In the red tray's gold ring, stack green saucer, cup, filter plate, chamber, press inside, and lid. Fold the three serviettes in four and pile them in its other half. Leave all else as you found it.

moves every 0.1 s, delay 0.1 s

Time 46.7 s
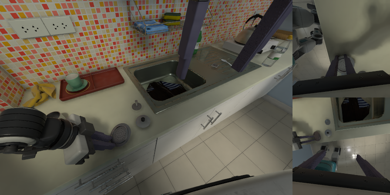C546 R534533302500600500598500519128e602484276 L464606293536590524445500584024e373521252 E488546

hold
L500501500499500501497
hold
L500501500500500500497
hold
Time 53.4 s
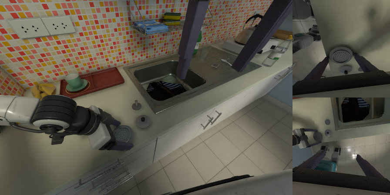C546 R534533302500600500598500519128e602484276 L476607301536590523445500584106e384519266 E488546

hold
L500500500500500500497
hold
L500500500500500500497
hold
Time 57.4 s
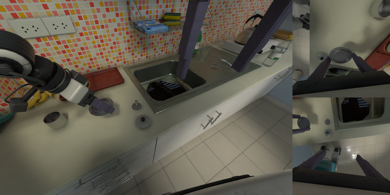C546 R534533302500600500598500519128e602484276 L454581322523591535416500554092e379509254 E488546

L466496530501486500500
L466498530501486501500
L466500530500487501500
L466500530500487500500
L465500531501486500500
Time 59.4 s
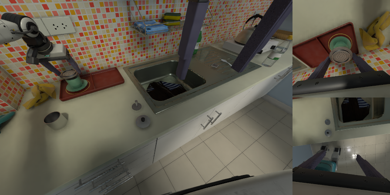C546 R534533302500600500598500519128e602484276 L392583381490591540403500476092e397520278 E488546

L498503505
L499502503501499500500
hold
hold
L500499499
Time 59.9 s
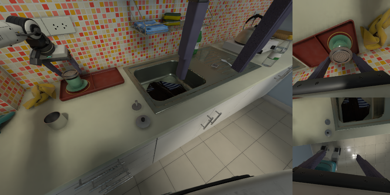C546 R534533302500600500598500519128e602484276 L392584383490590541403500475092e399522280 E488546

hold
hold
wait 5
L500501500
L500502500
L500504500
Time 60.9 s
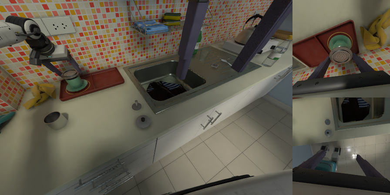C546 R534533302500600500598500519128e602484276 L392584382490590541403500475092e399522279 E488546

L500505500
L500506500
L500506500
L500506500
L500505500
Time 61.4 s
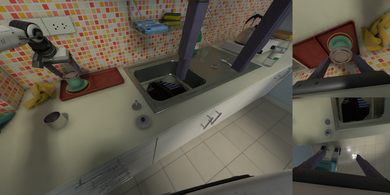C546 R534533302500600500598500519128e602484276 L392587382490590541403500475092e398523279 E488546

L500504500
L500503500
hold
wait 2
L500502500499500500523
L500501500
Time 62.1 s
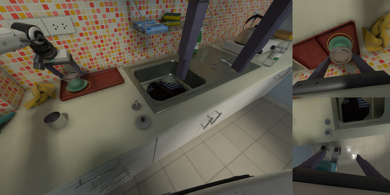C546 R534533302500600500598500519128e602484276 L392588383490590542403500475092e398524280 E488546

hold
L500499500
hold
hold
hold
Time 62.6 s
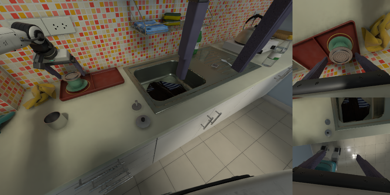C546 R534533302500600500598500519128e602484276 L392588382490591541403500475115e399524280 E488546

L500498499
L500496498
L500494497
L501492496
L502488494
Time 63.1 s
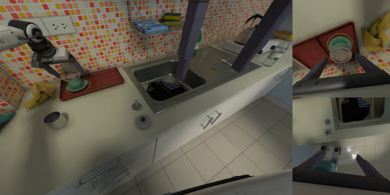C546 R534533302500600500598500519128e602484276 L392586381490591541403500475115e398523279 E488546

L502484493
L502481492
L502481491
L502482492
L502485493e497489492
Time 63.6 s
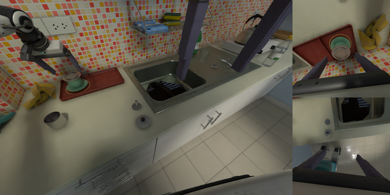C546 R534533302500600500598500519128e602484276 L393577377490591541403500475115e395517275 E488546

L502489495e500490496
L501493497
hold
hold
L500500500
hold
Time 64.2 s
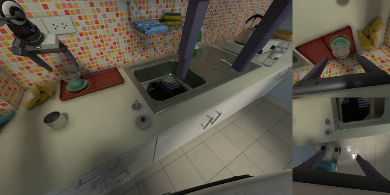C546 R534533302500600500598500519128e602484276 L393572375490591541403500475115e394513273 E488546

hold
L500501495500500500497
L501502489
L503504480
L504506472
L504508464500499500500
